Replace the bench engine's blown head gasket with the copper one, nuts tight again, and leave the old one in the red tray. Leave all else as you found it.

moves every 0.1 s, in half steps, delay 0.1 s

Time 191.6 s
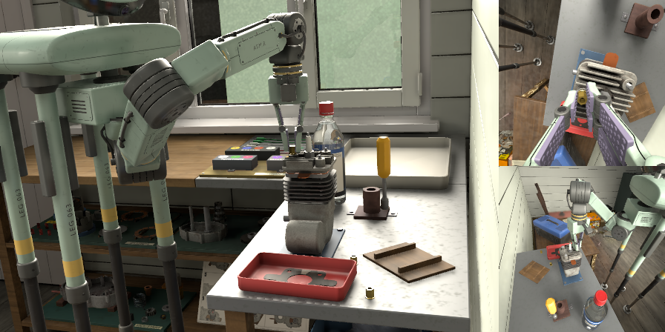C515 R518576572500600500598500481012e458534508

hold
R502500502500504498500
hold
hold
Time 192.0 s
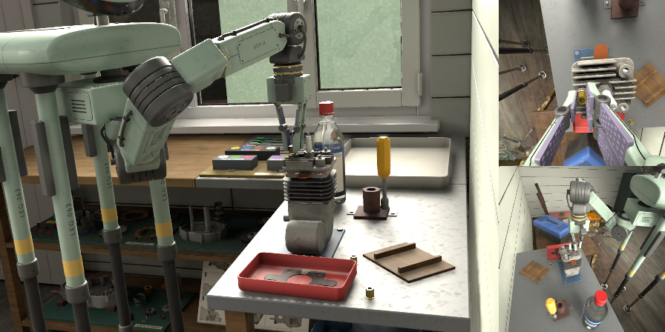C515 R518576572500600499592500461012e458534508

R500500500500500500500
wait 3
R500500502502474500510
R500500502502448500507
R500500502500418500500
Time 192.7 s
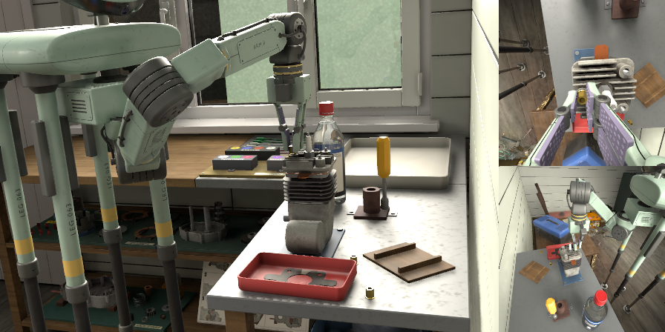C515 R518576572500600500594500466013e459535507

R498500500500396500500
R496500499500388500500e529544491
R498500498500386500500e512520496
R498500498498382500500e504506497
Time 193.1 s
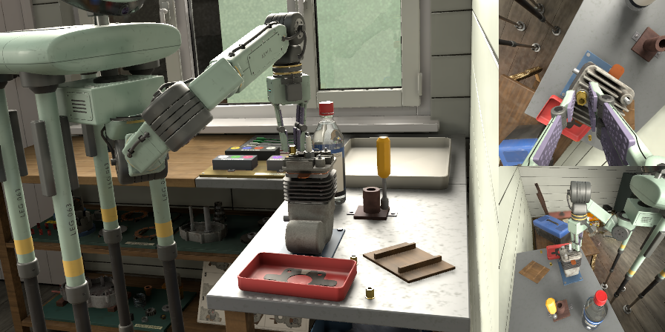C515 R518576572500600500595500533020e466545505

R498500498500384500500e498500498
R497500496500386500500e496500499
R497500496500384500500e500504498
R499498496500386500500e498498500
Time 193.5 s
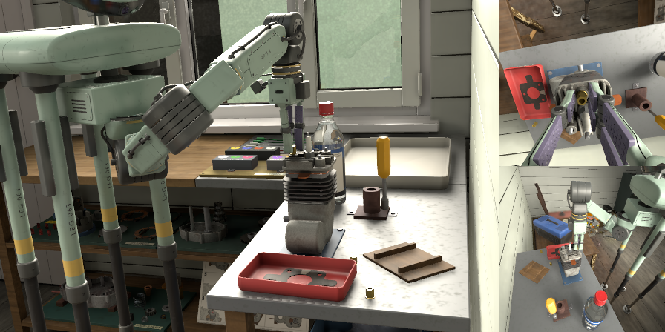C515 R517576572500600500538500593020e466546504

R502500498500386500500e496496501
R501500496500384500500e494494501
R501500496500384500500e496498499
R502500498500386500500e502502500
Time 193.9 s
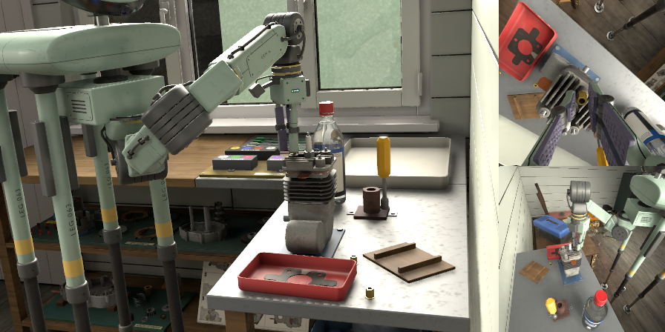C515 R517576571500600500457500590020e465546504

R502500498500386500500e504506499
R504500499500384498500e500500500
R504500499500384498500e500498500
R504500499498386500500e506502501
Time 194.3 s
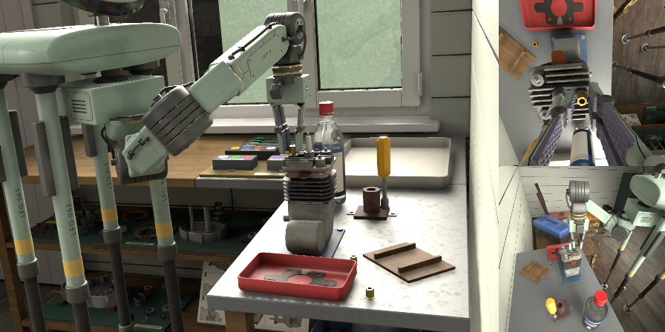C515 R518576571500600500404500529020e465546504

R502500500498384500500e506504501
R502500502500384500500e502500502
R503498504500382500500e500496502
R503500504500384500500e504500501
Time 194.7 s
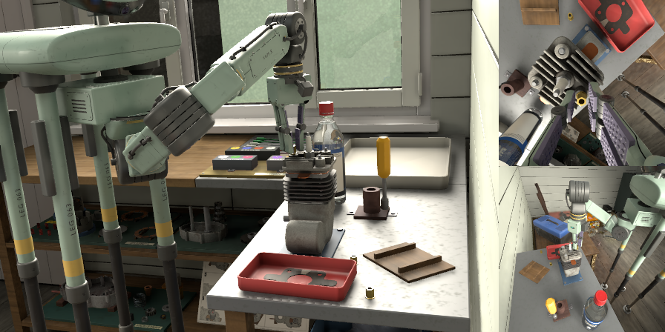C515 R518576571500600500414500449020e466546504

R503500504500384500500e504502501
R502500502500384500500e500498502
R500500502500394500500e502500502
R500500502500430500500e502498502
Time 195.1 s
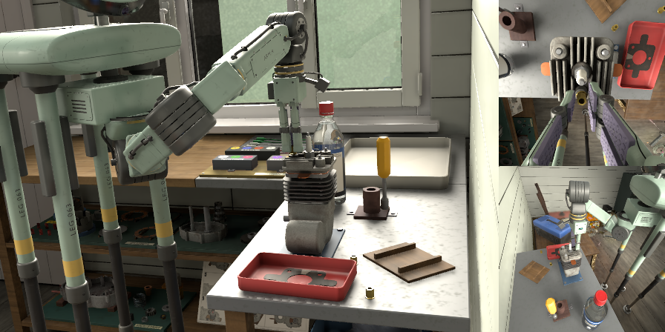C515 R519575572500600500479500402020e467546505

R500500502500472500500
hold
hold
R500500498500526500489
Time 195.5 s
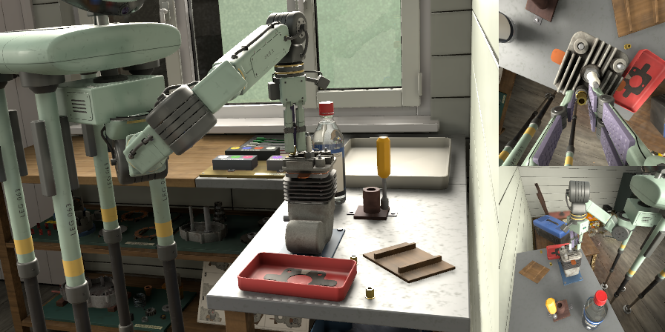C515 R519575572500600500511500401020e467546505

R500500498500554500500e476470504
R499500496500584500500
R499500496500604500500
R499500496500614500500e471464509
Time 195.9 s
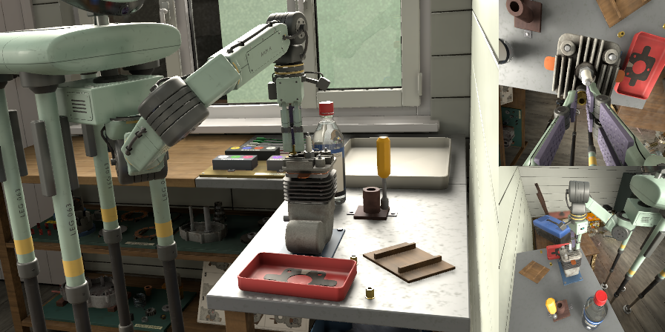C515 R519576572500600500477500403013e463541506

R497500496500614500500e486486502
R497500496500614500500e499506496
R498500498500616500500e501508496
R496500499500618500500e496498501
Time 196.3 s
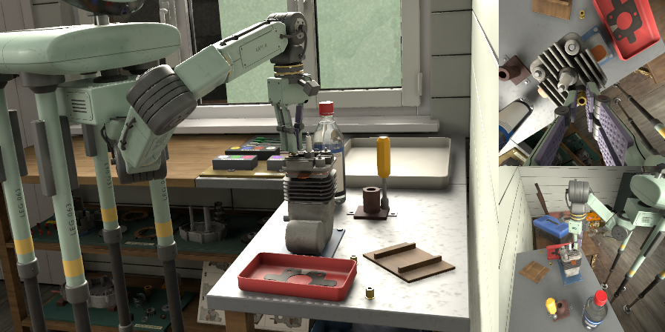C515 R518576571500600500408500461012e460538506

R496500499500614500500e492494501
R496500501500614500500e496498501
R498500500500612500500e498498500
R498500500500584500500e502502500
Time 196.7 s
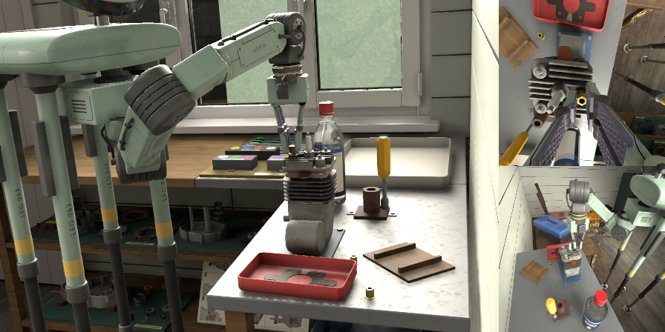C515 R518576571500600500405500532012e459537506

R500500500500558500500
R500500500500540500500e504504499
R500500500500538500500e508510497
R500498500500538500500
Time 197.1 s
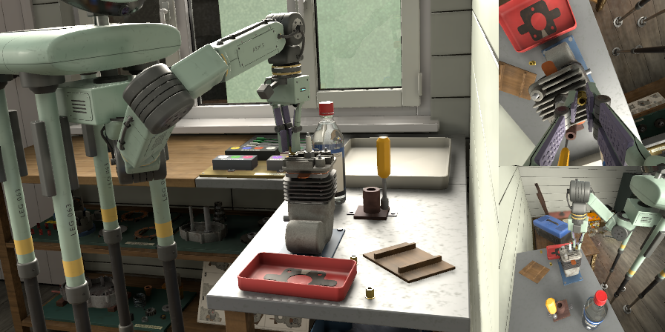C515 R517576571500600500431500572012e459537506

R500498500500544500500e494492503
R500500502500570500500e496492503
R500500502500592500500e502500500
R500500502500582500500e502500500
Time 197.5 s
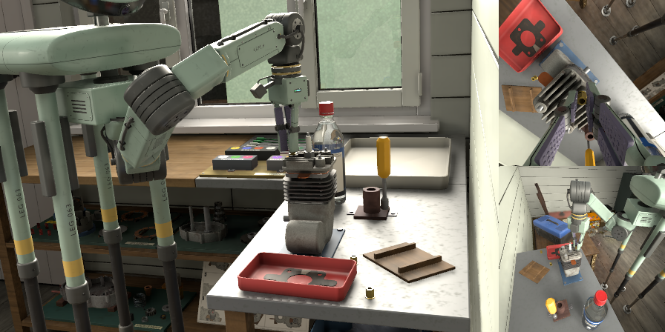C515 R517576571500600500461500592012e459537506

R500500500500554500500e504506499
R500500500500542500500e508510497
R500500500500538500500
R500500500500538500500
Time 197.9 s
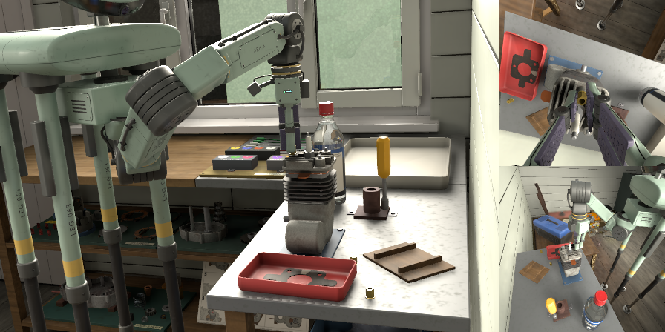C515 R517576572500600500511500599012e460538506

R500500500500542500500e498498502
R502500502500568500500e502500502
R502500502500598500500e506502501
R502500502500614500500e504500501
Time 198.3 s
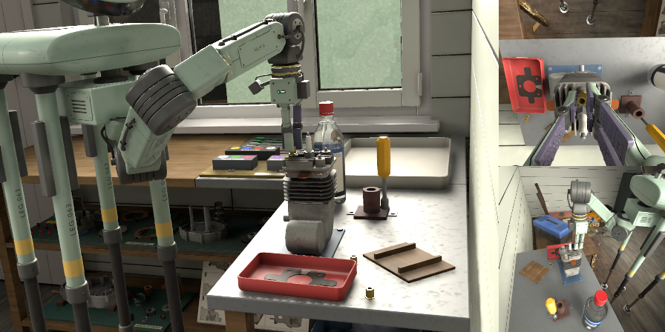C515 R517576572500600500542500591012e459537506

R504500501500616500500e504502499
R504500501500616500500e502498502
R504500499500616500500e493488505
R504500499500614500500e493488505
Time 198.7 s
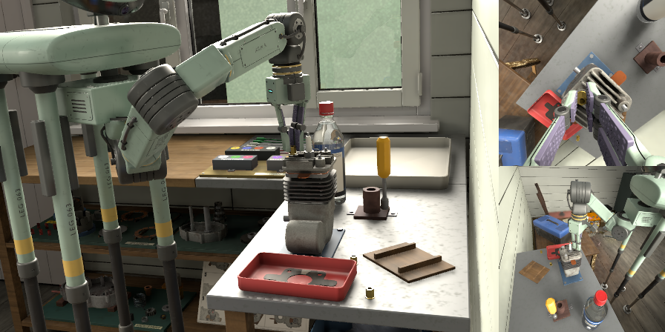C515 R518576573500600500595500530012e460537507

R504500497498608500500e487478508
R502500498498570500500
hold
hold
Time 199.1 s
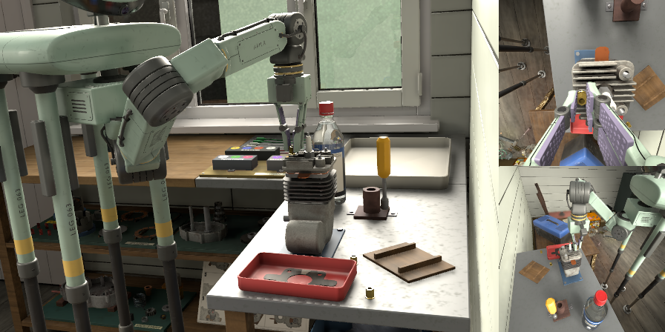C515 R518576573500600500592500462012e458533508

R500498500500500500500
R500498500500496500510
R500498500500476498507
R498500500500450500500
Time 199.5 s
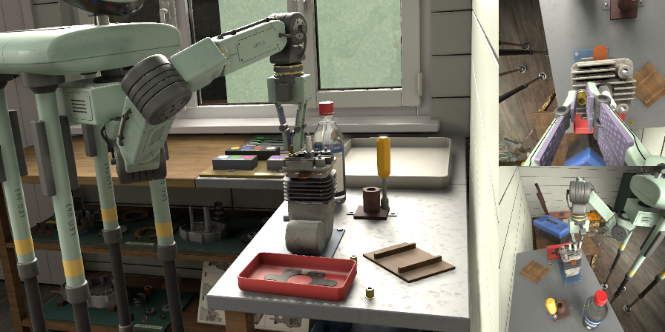C515 R518576573500600500592500461014e458533508

R498502500500420500500
R498502498500398500500
R496500501500388500500e537552490
R496500499498386500500e522528497
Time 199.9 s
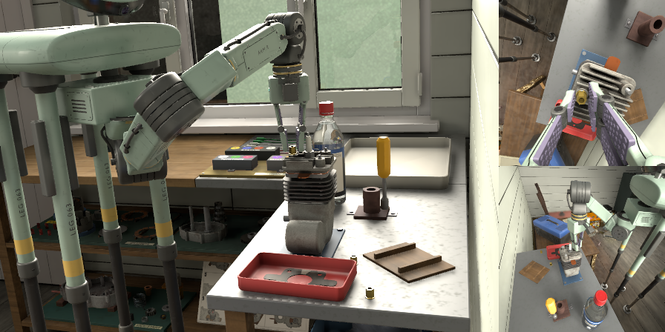C515 R518576572500600501599499512020e464542505

R496500499498386500500e504506499
R498500498498384500500e498498500
R499500496500384500500e500504498
R499500496500384500500e502506498
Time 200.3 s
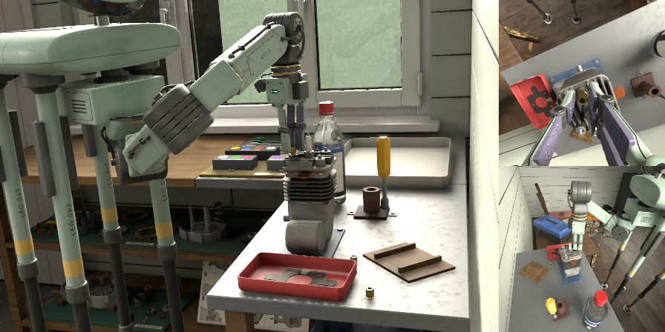C515 R517576572500600500558500581020e466546505

R499500496500384500500e498500498
R500500498500386500500e492490501
R502498498500384500500e492490501
R501500496498384500500e500500500
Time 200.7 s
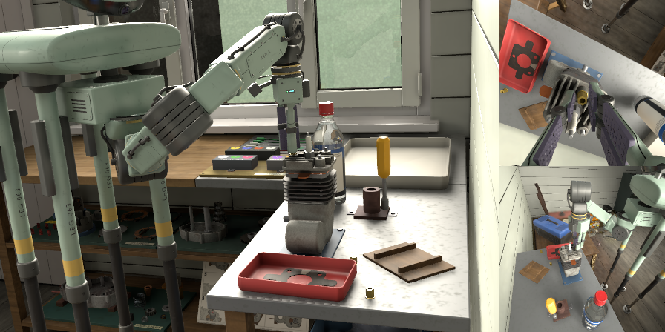C515 R517576571500600500469500595020e465545504

R501500496500384500500e504506499
R502500498500384500500e502502500
R504500499500382500500e500498502
R504500499500386500500e504502501
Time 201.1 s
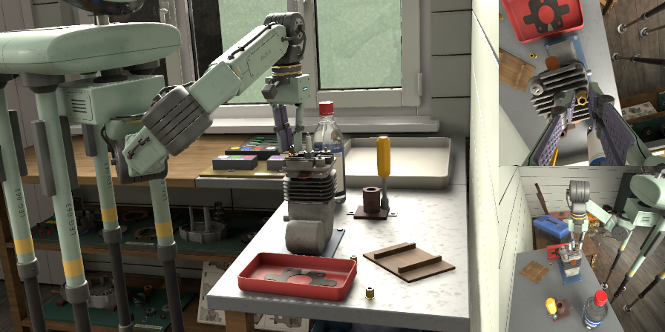C515 R518575571500600500413500549020e465546504

R504500499500384500500e506504501
R504500499500384500500e502498502
R502500502500384500500e500496502
R503498504500384500500e504500501
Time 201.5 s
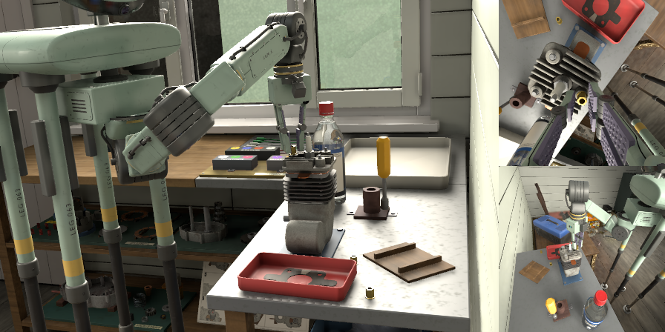C515 R518576571500600500405500469020e466546504

R503500504500384498500e504502501
R503500504500386498500e500498502
R500500502500384500500e500496502
R500500502500392500500e506504501
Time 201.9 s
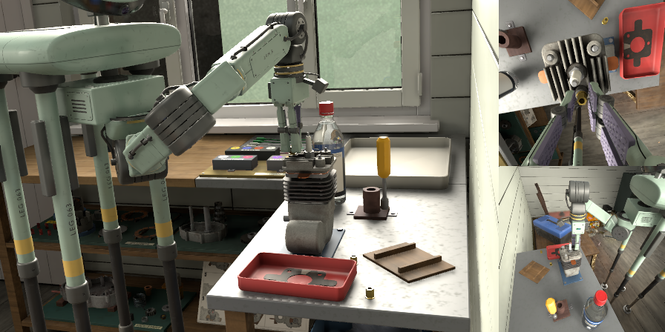C515 R519575571501600500459500409020e467546505

R500500502500430500500
R500500502500474500500
R500500500500496500500
hold
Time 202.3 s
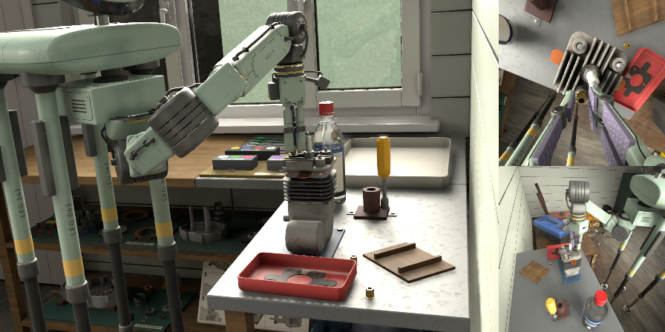C515 R519575572500600500509500400020e468547505

R500500500500504500488
R500500500500526500500
R500500498500552500500e476470504
R499500496500580500500
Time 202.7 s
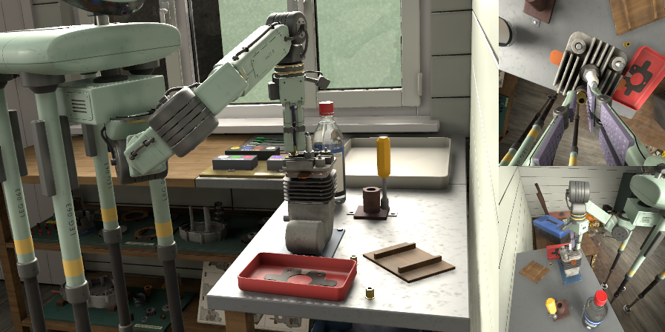C515 R519575572500600500502500400013e468547505

R499500496500604500500e455442511
R497500496500614500495e467458509
R497500496500616500500e484482504
R498500498500614500500e502504498
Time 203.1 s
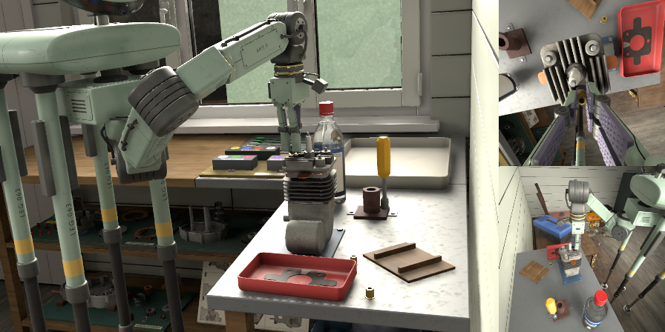C515 R519576571500600500431500427012e460537506

R496500499500616500500e500502498
R496500499500616500500e496498501
R496500501500616500500e498500500
R496500501500618500500e498500500
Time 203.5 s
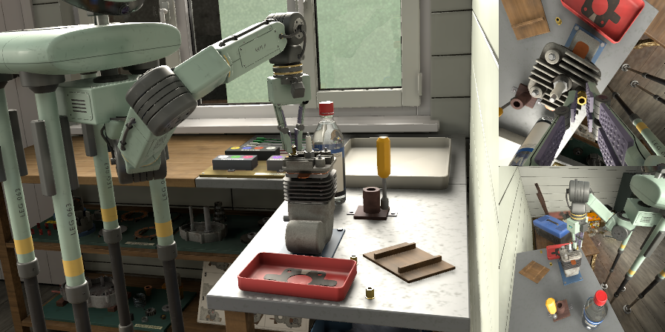C515 R518576571500600500400500491012e459537506

R498500500500610500500e494492503
R498500500500584500500e496496501
R500500500500556500500e504504497
R500500500500540500500
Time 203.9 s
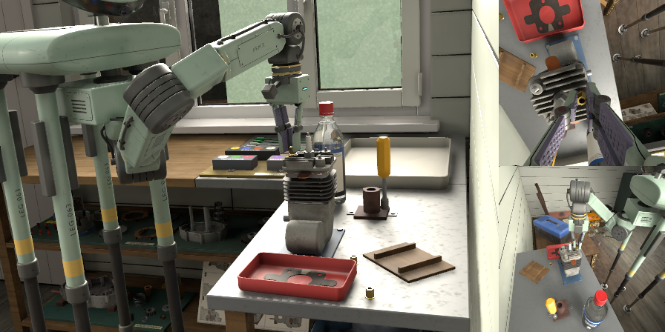C515 R517576571500600500422500562012e458537506

R500500500500538500500e502504500
R500500500500538500500e508512497
R500500500500544500500
R500500502500568500500e496494501
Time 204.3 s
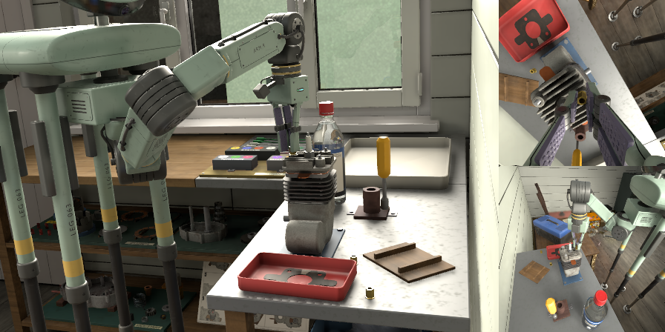C515 R517576571500600500443500582012e459538506

R500500502500596500500e498498500
R500500502500612500500e504506497
R500500502500614498500e502500500
R502500502500616498500e498494502
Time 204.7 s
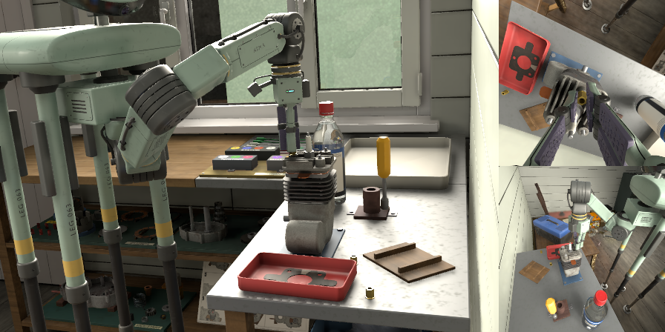C515 R517576572500600500501500600012e459537506

R502500502500614500500e500496502
R504500501500616500500e506506499
R504500501500616500500e506506499
R504500499500616498500e498496502
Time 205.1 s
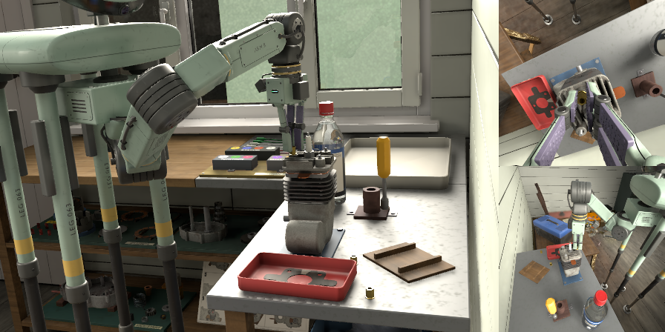C515 R517576573500600500575500566012e460537506

R504500499500614498500e494490503
R504500499500616500500
R504500497500608500500e485478508
R502500498500572500500e496496503
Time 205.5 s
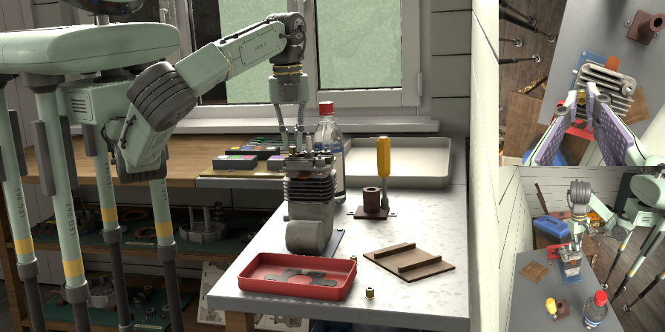C515 R518576573500600500599500489012e459534508

hold
hold
hold
R498500498500454500510
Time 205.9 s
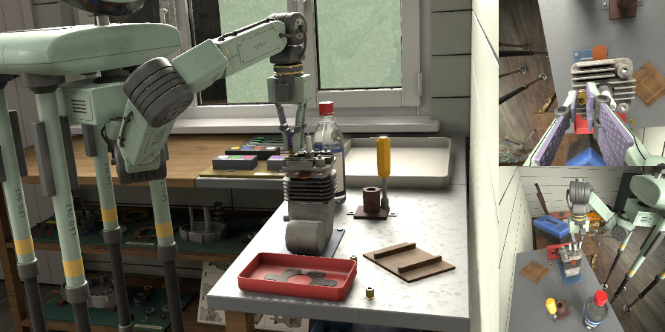C515 R518576573500600500591500459012e458534508

R498498498500410500507
R496498499500386500500
R496500501500382500500e541554490
R498502500498386498500e516522496
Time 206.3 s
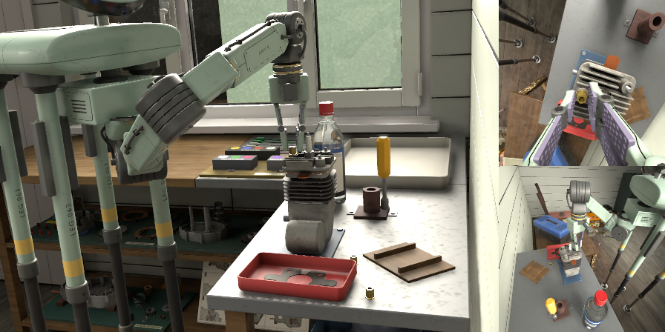C515 R518575572500600501598500519019e466545505

R498502498498384500500e500500500
R498500498498386500500e494494501
R498498498500386500500e496498499
R497500496500384500500e500504498
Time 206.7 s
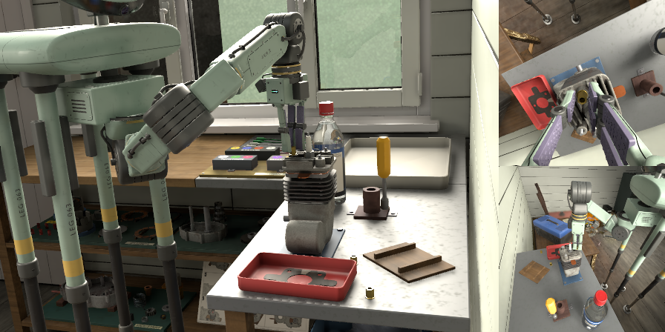C515 R517576572500600500560500580019e466545505

R499500496500386500500e502506498
R502500498500384500500e498500500
R502500498500386500500e492492501
R501500496498384500500e494492501
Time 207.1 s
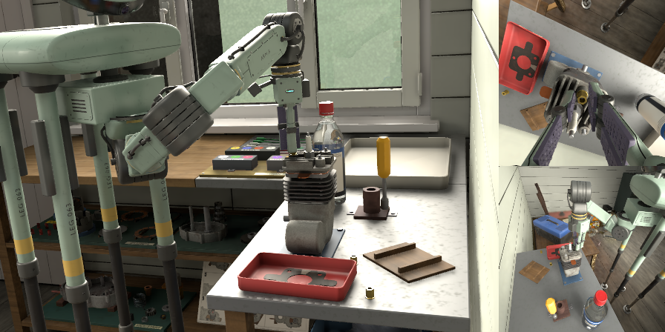C515 R517576572500600500482500598019e466546504

R501498496500384500500e500500500
R502500498500384500500e504506499
R502500500500382500500e502502500
R504500499498382500500e500496502
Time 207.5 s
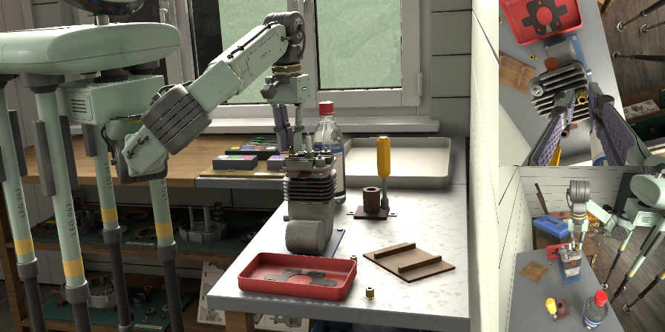C515 R518575571500600500415500553019e465546504

R504500499500384500500e504502501
R504500499500384500500e506504501
R502500502500392500500e498494502
R500500502500430500500e494490503
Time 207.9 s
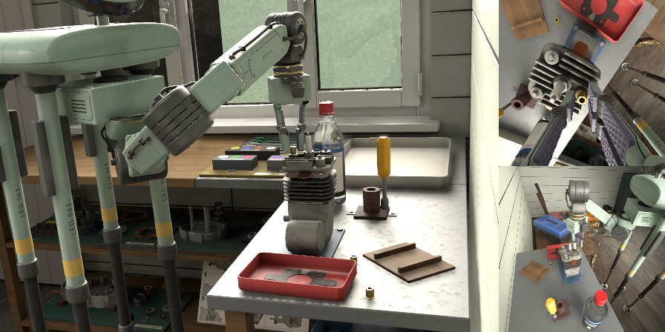C515 R518575571500600500404500473019e466546504

R500500500500474500500
hold
hold
R500500500500500500480
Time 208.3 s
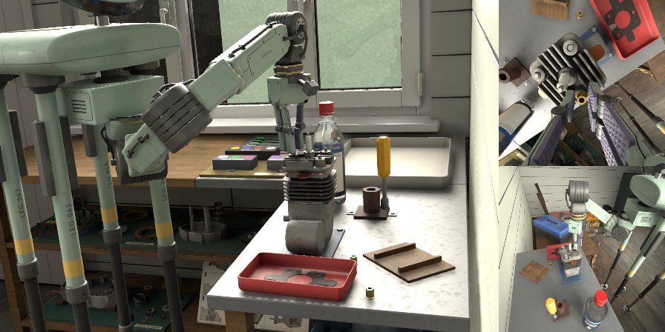C515 R518575571500600500417500444019e465545505

hold
hold
hold
hold
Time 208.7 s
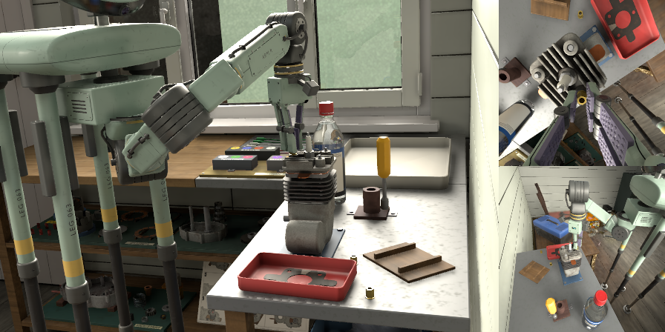C515 R519575571500600500417500444013e466545505

hold
R500500500500506500500
R498500500500540500500
R498500500500576500500e465454508
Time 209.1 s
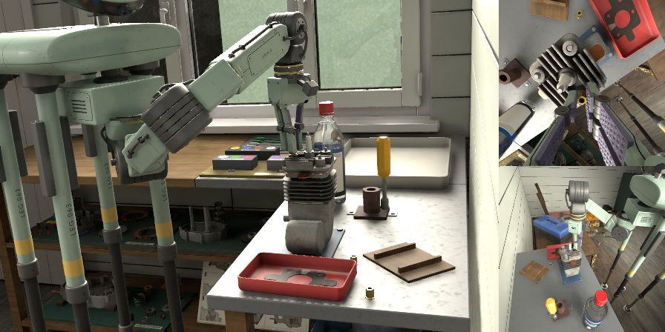C515 R518576571500600500415500448012e465545505

R496500501500600500500
R496500501500606500500e475468508
R498500500500594500500e496494503
R498500500500572500500e502502500
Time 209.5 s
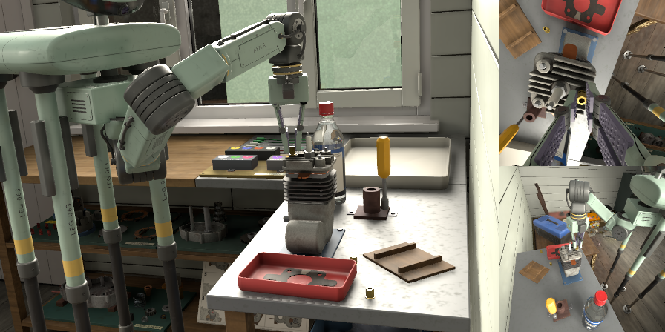C515 R518576571500600500401500515012e459537506

R498500502500566500500e506506499
R500500500500480500500e500500500
hold
hold
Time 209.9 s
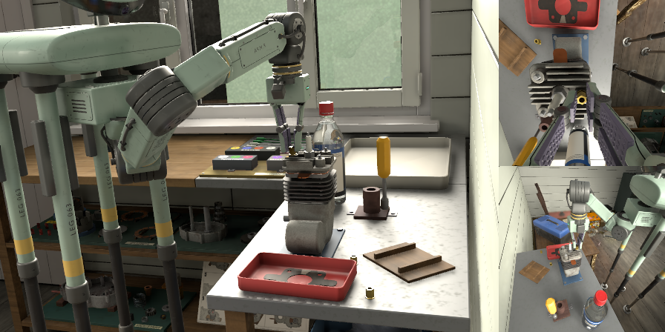C515 R518576571500600500403500526013e459537506

R500500500
hold
R500500500500500500511
hold
hold
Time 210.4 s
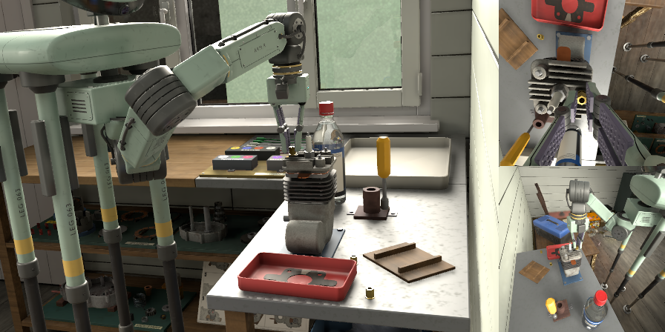C515 R518576571500600500403500524014e459537506

hold
hold
hold
R500492500
R500476500
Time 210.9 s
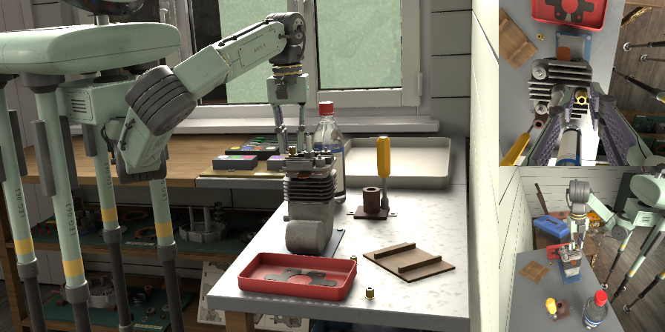C515 R518575571500600500403500524024e459537506

R500464486500494500500
R499466458500484500500
R507476428500474500500e481524481
R524488409500468500500e488536478
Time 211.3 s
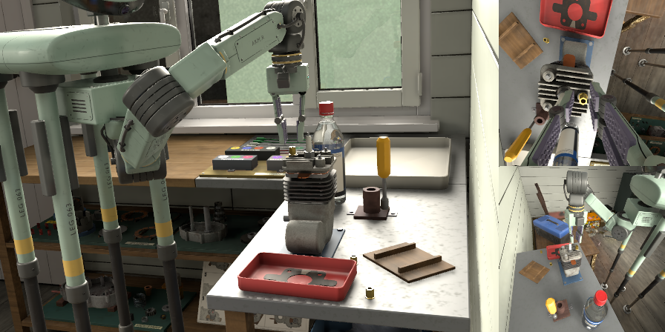C515 R518569565500600500401500517023e458538505

R546496404498464500500e504534485
R571502412498464500500e512508500
R583518422498460500500e527508506
R577548437498452500500e531520501
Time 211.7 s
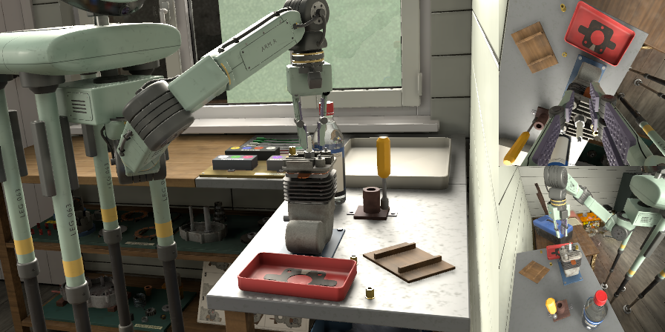C515 R529568546500600501400500491023e458543503

R564580454498448498500e521530495
R547602466500452498500e512544486
R529612479500460498500e505552483
R520622487500466498500e496538484
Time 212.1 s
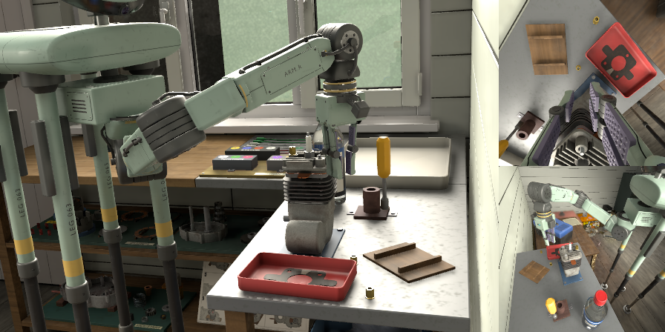C515 R542588537499600501411500455024e463552501

R513616492498472498500e492532487
R508610497498476498500e496542486
R504600497500480498500e498552486
R502582498500484498500e496544488
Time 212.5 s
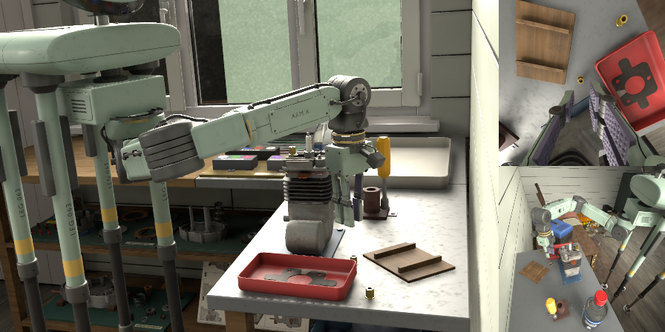C515 R544609536500600500420499441023e463558499

R500560500500488500500e497532492
R500532500
R502514500
R502504500
